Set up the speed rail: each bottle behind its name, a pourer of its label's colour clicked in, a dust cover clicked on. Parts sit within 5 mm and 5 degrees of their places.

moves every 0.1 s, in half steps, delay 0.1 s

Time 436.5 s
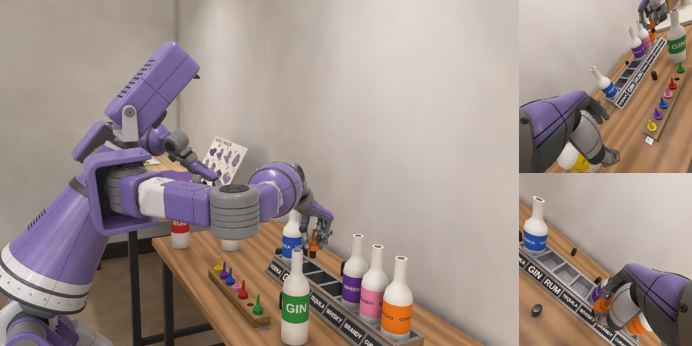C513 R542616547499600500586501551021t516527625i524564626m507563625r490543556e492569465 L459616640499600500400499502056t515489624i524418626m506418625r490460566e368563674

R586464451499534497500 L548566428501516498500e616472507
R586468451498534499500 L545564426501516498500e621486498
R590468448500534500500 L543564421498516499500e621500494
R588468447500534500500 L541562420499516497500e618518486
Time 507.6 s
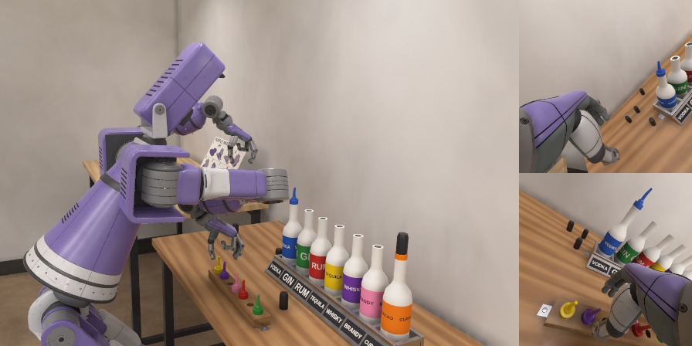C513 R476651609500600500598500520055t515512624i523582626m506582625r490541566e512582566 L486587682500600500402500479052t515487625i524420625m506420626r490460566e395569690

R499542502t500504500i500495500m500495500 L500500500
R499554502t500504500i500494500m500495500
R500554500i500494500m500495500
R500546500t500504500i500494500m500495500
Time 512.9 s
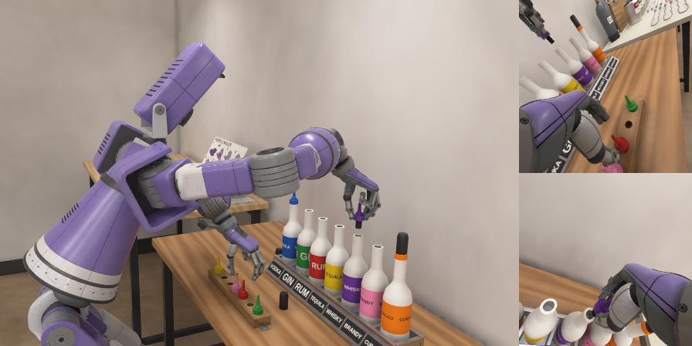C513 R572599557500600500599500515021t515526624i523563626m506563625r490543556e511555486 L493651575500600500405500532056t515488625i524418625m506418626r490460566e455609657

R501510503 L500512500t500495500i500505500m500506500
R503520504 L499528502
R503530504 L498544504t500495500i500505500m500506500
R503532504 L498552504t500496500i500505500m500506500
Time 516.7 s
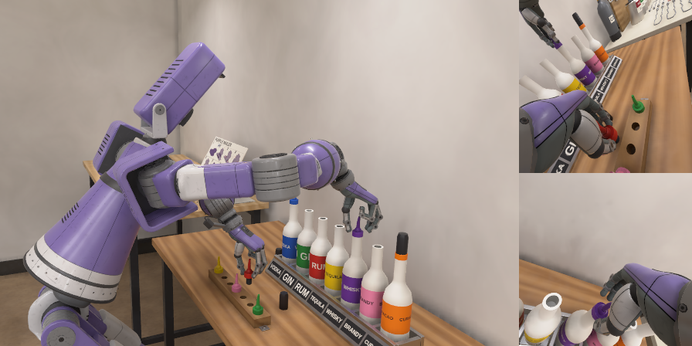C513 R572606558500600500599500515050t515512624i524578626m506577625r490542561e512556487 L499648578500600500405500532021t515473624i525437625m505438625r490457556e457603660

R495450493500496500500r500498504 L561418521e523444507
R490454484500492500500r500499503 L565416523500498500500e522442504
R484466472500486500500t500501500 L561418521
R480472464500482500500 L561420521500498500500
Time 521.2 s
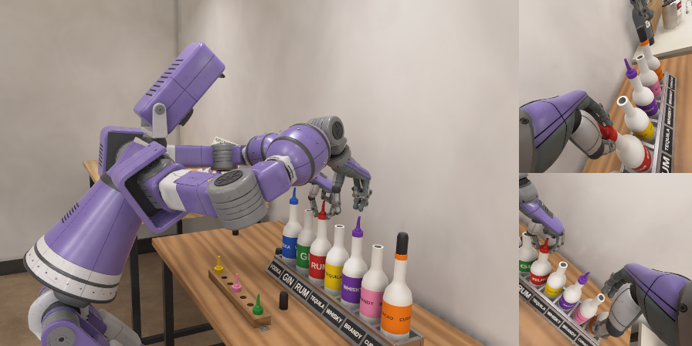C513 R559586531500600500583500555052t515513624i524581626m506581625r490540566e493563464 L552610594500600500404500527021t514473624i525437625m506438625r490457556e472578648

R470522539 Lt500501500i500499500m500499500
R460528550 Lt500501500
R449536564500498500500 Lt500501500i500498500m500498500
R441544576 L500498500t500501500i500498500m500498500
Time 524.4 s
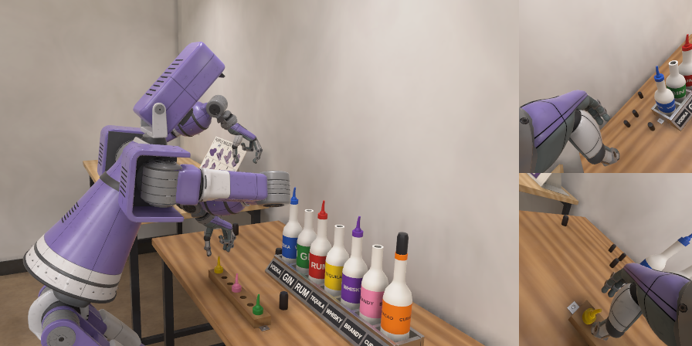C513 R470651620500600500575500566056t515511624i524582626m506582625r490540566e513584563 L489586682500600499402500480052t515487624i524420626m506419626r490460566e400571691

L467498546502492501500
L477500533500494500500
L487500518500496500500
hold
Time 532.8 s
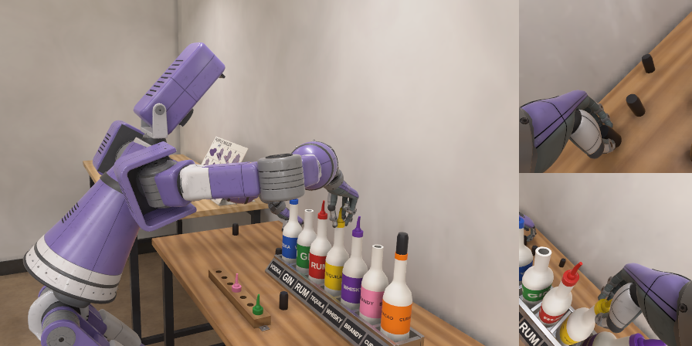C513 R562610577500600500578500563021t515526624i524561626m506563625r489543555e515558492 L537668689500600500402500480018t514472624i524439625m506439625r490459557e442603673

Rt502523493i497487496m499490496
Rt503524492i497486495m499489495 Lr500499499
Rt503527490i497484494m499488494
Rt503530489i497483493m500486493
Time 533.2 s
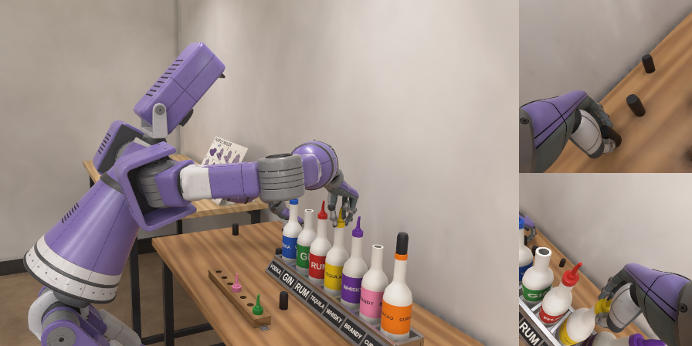C513 R562610577500600500578500563021t515526624i524562626m505563625r489543555e515558492 L537668689500600500402500480018t514472624i524439625m506439625r490457556e442603673

hold
Rt503526492i497485495m500488495
Rt501511497i499494498m500495498 L500492500
R498500499t501500500i500501500m499500500 L500482500
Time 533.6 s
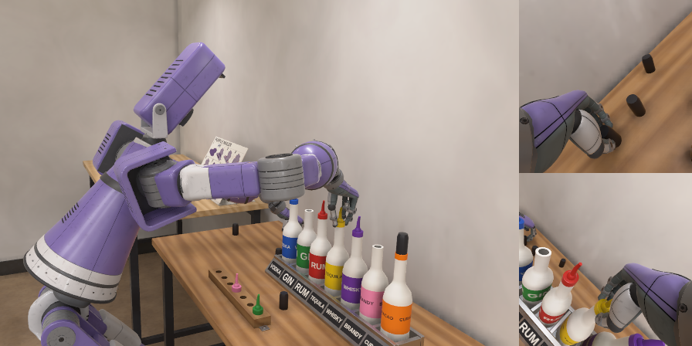C513 R562610577500600500578500563021t514526624i524562626m506563625r489543555e515558492 L537668689500600500402500480018t514472624i524439625m506439625r490457556e442603673

Rt500499500i500501500m499501500 L500474500
Rt500499500i500502500m499502500 L499470497
Rt500499500i500502500m500502500 L501462494
Rt500497500i500505500m500504500 L502454487
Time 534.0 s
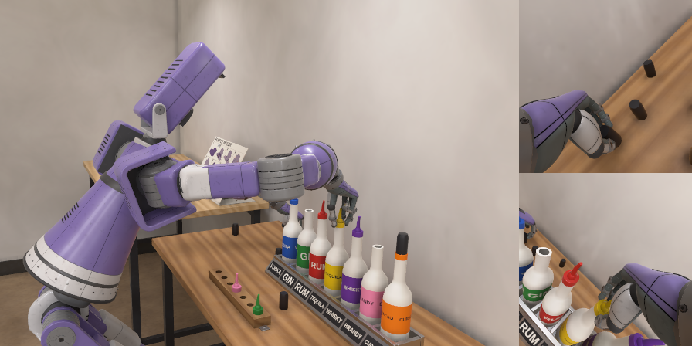C513 R562610577500600500578500563026t514523624i525564626m505565625r489543555e515558492 L537661688500600500402500480018t514472624i524439625m506439625r490457556e441601675

R500486500t500491500i499512500m501510500r500498505 L499446479500502500500e491472518
R500470500t501487500i499516500m501515500r500499505 L500436469
R500456500t501490500i499513500m501513500r501499505 L499422462499504502500
R500450500t500495500r501499505 L501408452499504502500
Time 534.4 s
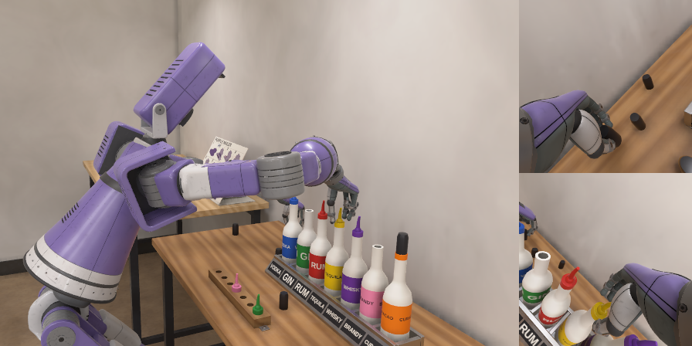C513 R562606577500600500578500563049t515513625i524578626m506577625r489542560e514557492 L537650684500600500402500481018t514472624i524439625m506439625r490457556e439597677

R489450504500504500500t500499500r500499505e496474505 L500398449500504500500
R474460507500508500500r500499504 L500400449500504500500
R455468514500514500500t500501500 L499400446500506500500
R441478520500520500500 L498402444499506502500
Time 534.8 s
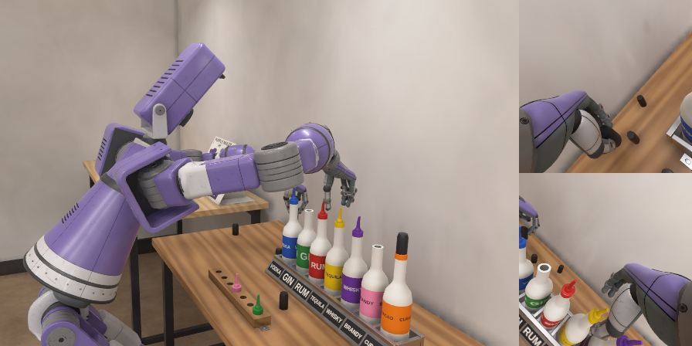C513 R559596578500600500580500560056t515511624i524582626m506582625r490541565e514553492 L537629673501600500401501484018t514472624i524439625m506439625r490457556e439590680

R424488523499526502500 L498404439499508502500e519456498
R413500524499530502500 L498406437499510502500t505473490i497514495e521456494
R410514521500532500500 L495410433500510500500e521458493
R410530516500532500500 L493412428500512500500e522458491
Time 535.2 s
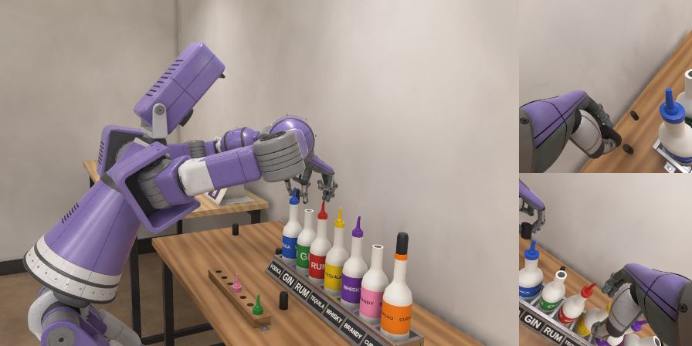C513 R542595583500600500590500543055t515511624i524582626m506582625r490540566e513548495 L537609660500600500400500490018t515472624i524439625m506439625r490457556e443581679

R417550511499530502500 L490424424499512502500
R420564508499530502500 L489430421499514502500
R422574504500530500500 L489444426498512499500
R423578503500530500500e520510577 L490458437498510499500
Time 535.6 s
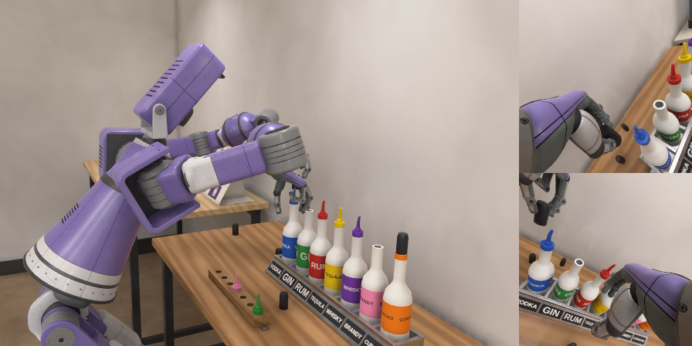C513 R523608585500600500598500519055t515511624i524582626m506582625r490540566e517547508 L534592642500600500400500500018t516472624i523438625m506439625r490457556e449572676

R425580503499530502500e521516586 L492472452500506500500t503474491
R427580504501530503500e519530594 L493484463500506500500
R429584503502530501500e516544599 L495494478
R429584503500530500500e508550606
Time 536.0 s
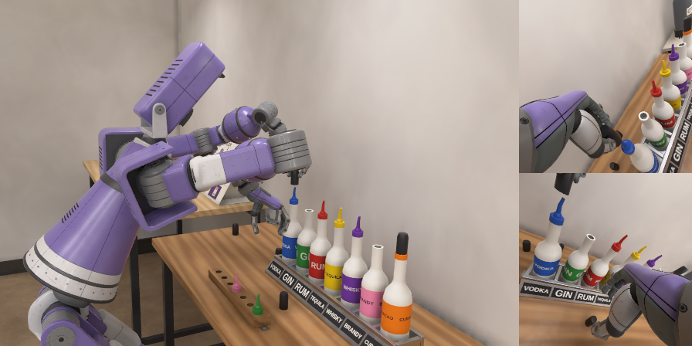C513 R509623585500600500600500501055t515511624i524582626m506582625r490540566e520550522 L533588634500600500400500504018t516472624i523438625m506439625r490457556e451570674

R429588503499530502500e499546613
R434584503500528500500e485538613
R443574503500526500500e482536596
R449568500499522502500e479540579
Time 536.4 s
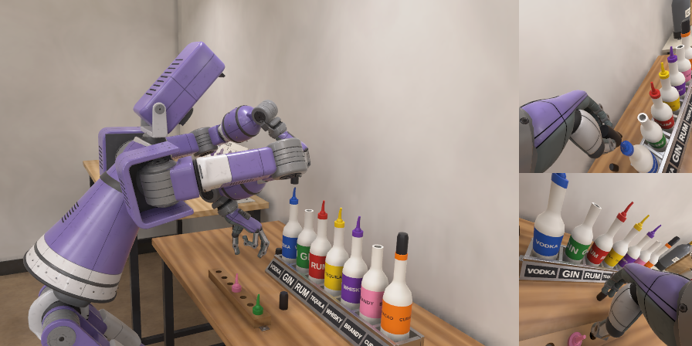C513 R494641586500600500598500480055t515511624i524582626m506582625r490540566e520559545 L533588634500600500400500504018t516472624i523438625m506439625r490457556e451569674

R464548500500518500500
R473536500500512500500
R485520499500508500500 Lt502474491
R494506499
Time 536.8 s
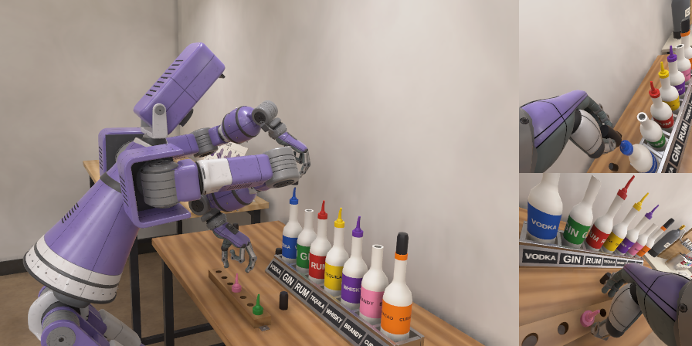C513 R487650586500600500595500469055t515511624i524582626m506582625r490540566e517567558 L533588634500600500400500504018t516472624i523438625m506439625r490457556e452570674

hold
hold
R501512503t500505500i500496500m500496500 L502508501
R501528503m500495500 L502520501
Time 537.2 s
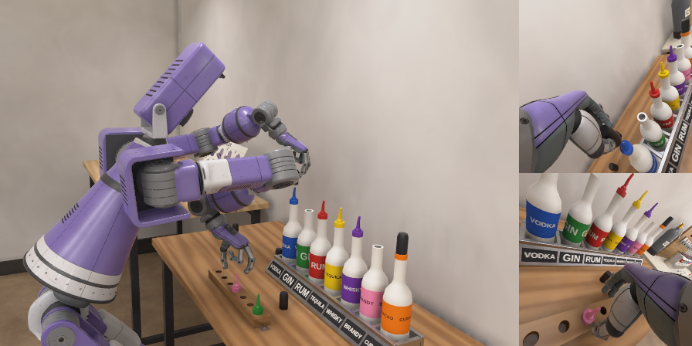C513 R487651586500600500595500468055t515512624i524582626m506582625r490540566e516569559 L533588634500600500400500504018t515472624i523439625m506439625r490457556e452570674

R499544502t500505500i500495500m500495500 L502534501
R499554502t500504500i500494500m500495500 L500542500
R499554502t500504500i500494500m500495500 L500544500
R500548500t500504500i500493499m500495500 L499538502
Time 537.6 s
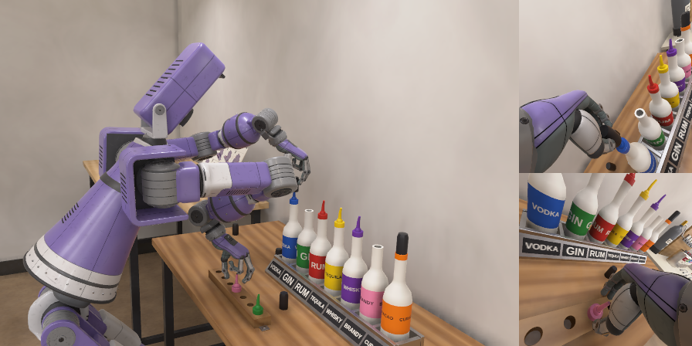C513 R487660587500600500595500468042t515518625i524575626m506575625r490540566e515574560 L533595634500600500400500504018t515472624i523439625m506439625r490457556e451573675

R500534500t500504500i500493500m500495500 L500528500
R500520500t500504500i500494500m500495500 L500518500
R500508500t500504500i500495500m500495500
Rt500505500i500493500m500495500
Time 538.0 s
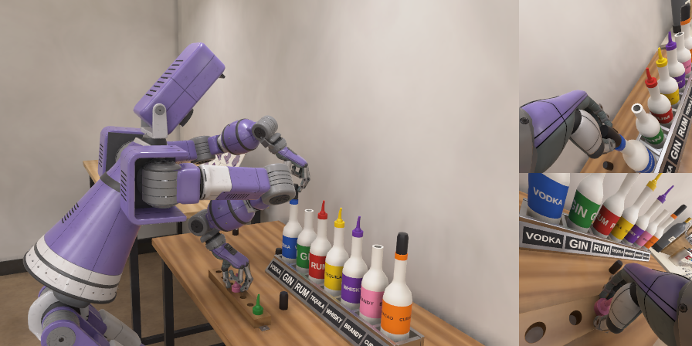C513 R487667587500600500595500468029t515523625i524566626m506568625r490540566e514580561 L533600634500600500400500504018t515472624i523439625m506439625r490457556e450577675

Rt500505500i500494500m500495500
R500500500t500505500i500499500m500495500
Rt500502500i500496499m500499500 L500502500t503472490i498516494m500514494
Rt501512497i499491497m500495498r500500499 L500512500t503471489i498517494
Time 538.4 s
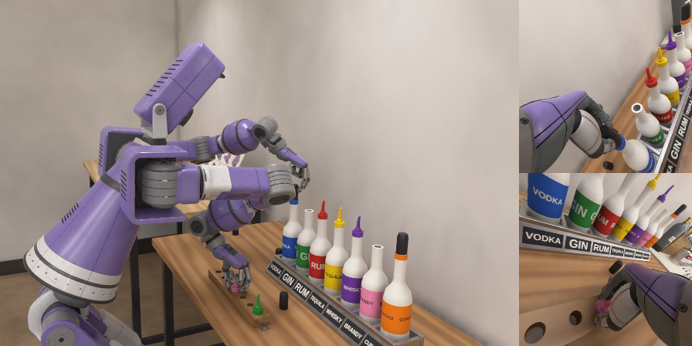C513 R487667587500600500595500468024t515525625i524564626m506565626r490540566e515580561 L533600634500600500400500504018t515472624i523439625m506439625r490457556e450577675

Rt502521494i498487496m500491496r500500497 L500522500t503470489
L500526500
Ri497486496m499490496r500500497 L500532500
Rt502521494m499489496r500500497 L500532500t505470488i496514494m498515493
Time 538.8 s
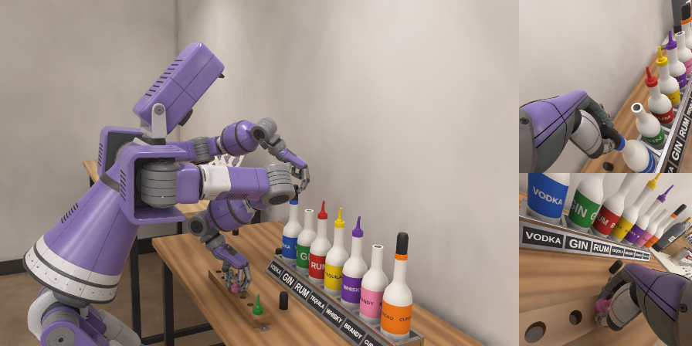C513 R487667587500600500595500468022t515527625i524563626m506564625r490540563e514580561 L533602634502600500400502504017t513472624i525440625m507439625r490457556e449578675

Rt502524492i497484495m499488495 L500528500
Rt502526491i497483494m500488495r500500497 L500516500
Rt502528490i497482494m500487495 L501502503
Rr500501497 L501494503
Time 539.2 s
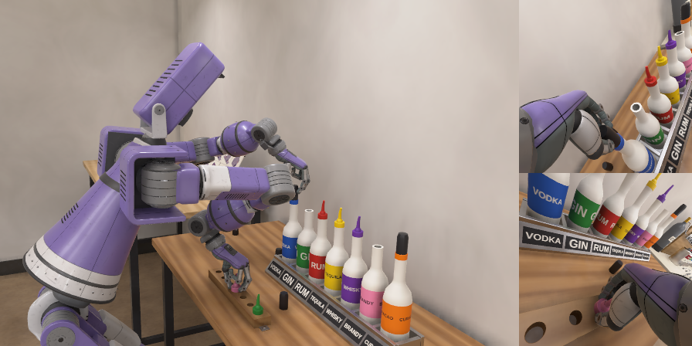C513 R487667587500600500595500468021t515527624i524563626m506564625r490540559e514580561 L533602634501600500400501504017t513473624i524441624m505440624r490457556e449578675

L500490500
hold
Rt503528490i497483494r500501499 L500492500
hold
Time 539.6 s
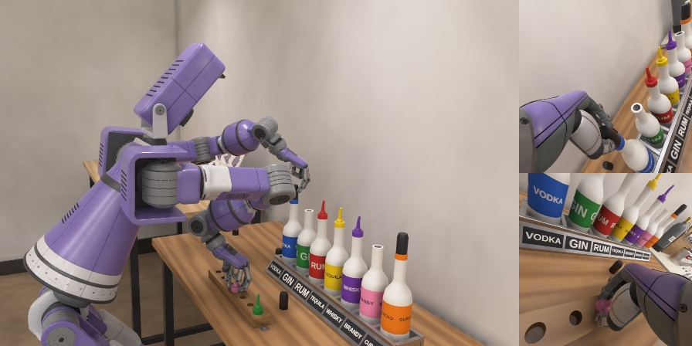C513 R487667587500600500595500468021t515527625i524563626m506564625r490542557e514580561 L533601634500600500400500504018t513473624i524440625m505440625r490457556e450578675

hold
hold
R500488500 L500498500t503476492i498511496m501511495
R500474500 L500500500t501492498i499504499m500504499
R500464500 Lt500501500i500499500m499500500
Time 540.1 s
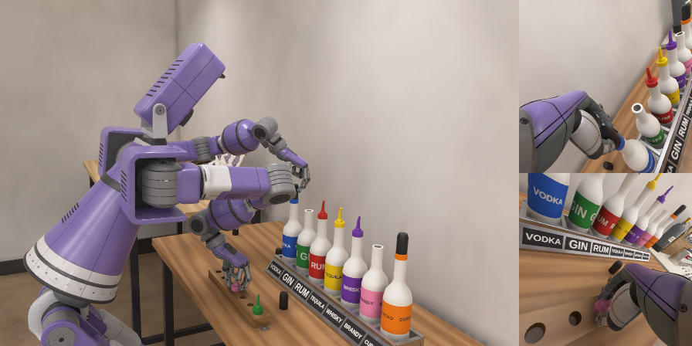C513 R487664587500600500595500468021t515527625i525563626m506564626r490542557e515578561 L533601634500600500400500504019t513473624i524440625m505439625r490457556e450578675

R501458498 L498500499t500501500i500499500m499499500
R510456494 Lt500501500i500498500m500498500
R520458487 Lt500501500i500498500m500498500
R534460481 Lt500504500i500493500m500494500r500501502
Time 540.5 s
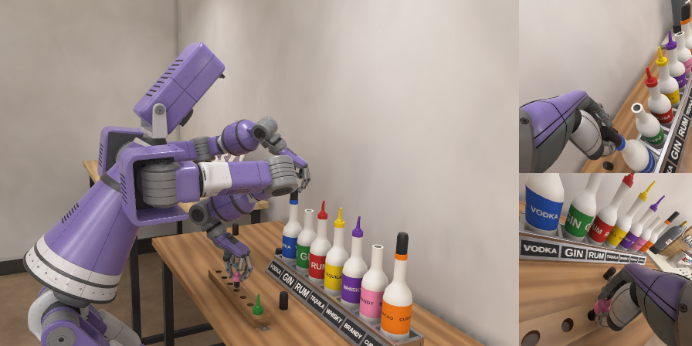C513 R488656586500600500595500468021t515527625i525563626m506564626r490542557e516573559 L533601634500600500400501504023t513476624i524438625m504437625r490457556e450578675

R546458474 L500500500t501509500i500488500m501488500r500501505
R557450465 L500492500t501513500i500484500m501483500r500502506e499486502
R567440459500502500500 L500480500t501510500i500487500m501486500r500502506e503482499
R573438455 L500472500t501505500i500492500m501492500r500501505
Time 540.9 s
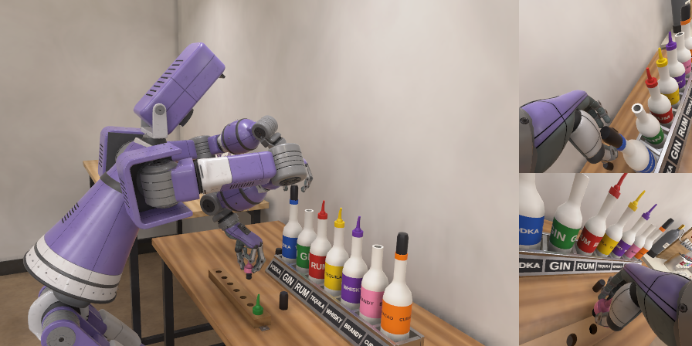C513 R499646580500600500595500468021t515527625i525563626m506564626r490542557e520563547 L533599634500600500400500504048t514486624i524423625m505423626r490459561e450577675

R575438456 L500472496
R572438457t504528490m499487494r500501499 L498482486r500500502
R572438457500502500500 L496496471
R573438455 L493514454
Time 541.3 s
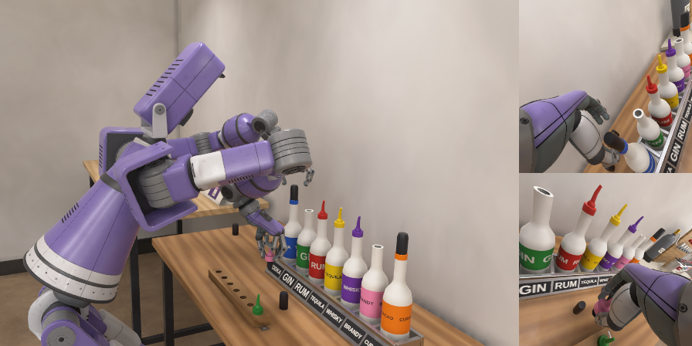C513 R514633571500600500594501467021t515527625i525563626m505564625r490543556e521551524 L533595632500600500400500504056t515489624i524418625m506418625r490460565e451574674

R576436454e474490394 L493526437500502500500
R575438456e475510397 L491540418500504500500
R577440455e474522412 L490546406500504500500
R579444456 L489550399500504500500
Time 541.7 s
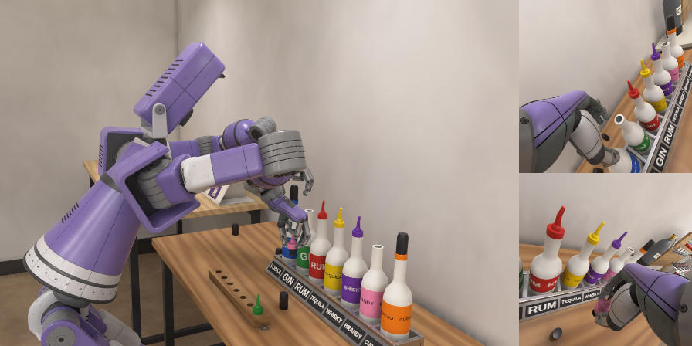C513 R531619560499600501594501466020t515527625i524563626m505563625r490543556e514549496 L531602616500600500400500506056t515489624i524418625m506418625r490460566e457577669

R584448456e475516441 L487550398500504500500
R585456459498502499500e483522456 L482552404500508500500
R587462458e485514466 L478556409499510502500
R588468461 L475560414500512500500
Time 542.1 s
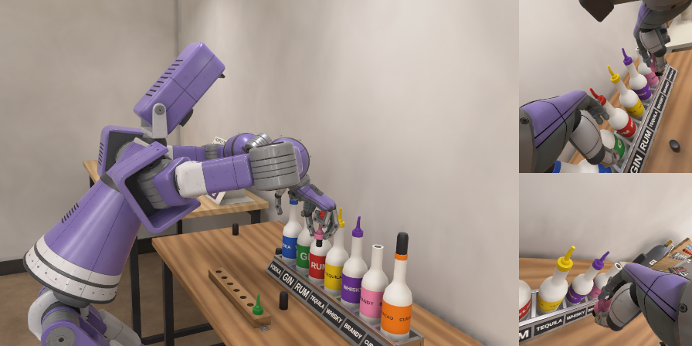C513 R547610552499600500594501466020t515527625i524563626m505563625r490543556e511552488 L528612597500600500401500510056t515489624i524418625m506418625r490460566e463581663

R593468461501502498500 L468564415500516500500e519532465
R593470461 L463566420500518500500e513534469
R592472462 L459568424500520500500e510538469
R583476467499502497500 L456572425500518500500e509546464
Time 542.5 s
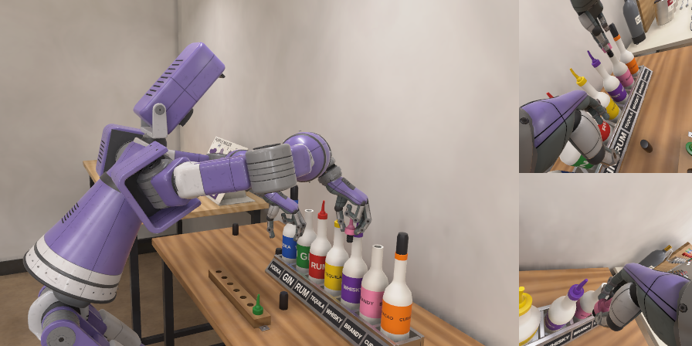C513 R567603544499600501594501465020t515527625i524563626m505563625r490543556e509552484 L521625580500600500402500522056t515489624i524418625m506418625r490460566e467588655

R566482474 L455570427499514502500e508546461
R550484480 L454570424497510501500e508546455
R536490486 L454568426498506499500e506546452
R519494494 L457560437e504540455
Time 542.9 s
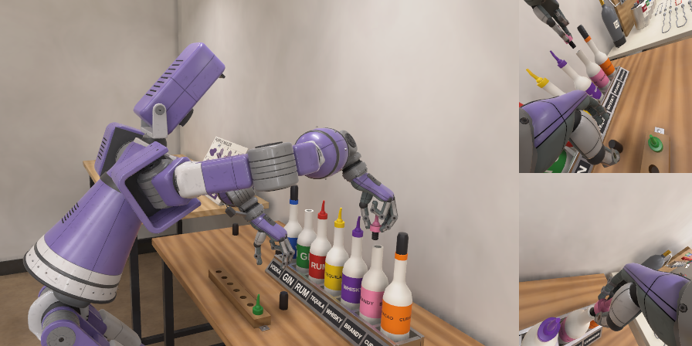C513 R580599538500600500593500464020t515527625i524563626m505563625r490543556e510552487 L511642562500600500405500531056t515489624i524418625m506418625r490460566e469600644

L464550447
Ri496482493m501488495 L475538461
L483528472
L491514487
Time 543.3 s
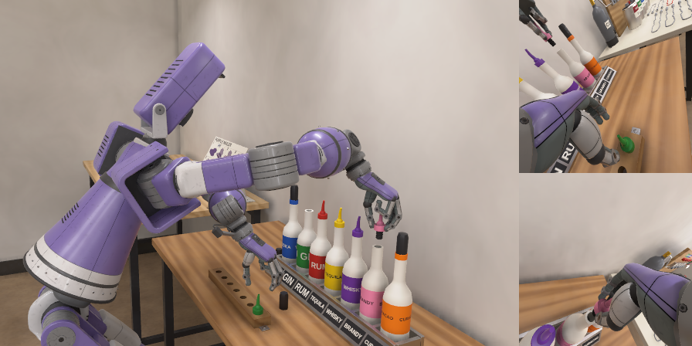C513 R581599538500600500593500464021t515527625i523563626m506563625r490543556e510551487 L505650553500600500405500531056t515489624i524418625m506418625r490460566e469606637

L495504496
R500500500t503525491i498484494m499490495
Rt502520494i499486496m500492497
R500502500m500492497 L502502501t500497500i500503500m500503500
